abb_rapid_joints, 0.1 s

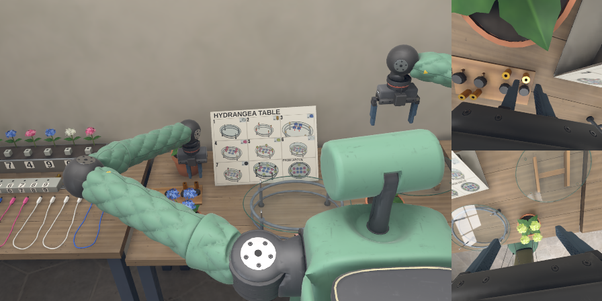R joints 112 53 -90 119 -70 99 -113, 631 -214 382, 0 0 -100, 0 -100 0, 110. L joints 105 62 -119 98 95 -73 34, 777 465 78, 0 0 -100, 0 -100 0, 30. Torso joints 586. Camera -555 257 1168, 80 5 -59, 1 -100 -7
T_ROB_R: MoveAbsJ [111.6,53.3,-89.7,119.0,-70.4,98.9,-112.7], vmax, fine, tool0;
T_ROB_R: g_MoveTo 110.0;
T_ROB_L: MoveAbsJ [105.2,61.6,-119.3,98.3,94.9,-73.0,34.2], vmax, fine, tool0;
T_ROB_L: g_MoveTo 30.0;
Set_torso [585.7];

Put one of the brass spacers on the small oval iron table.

T_ROB_L: MoveAbsJ [104.9,61.5,-119.3,98.1,94.8,-72.8,34.1], vmax, fine, tool0;
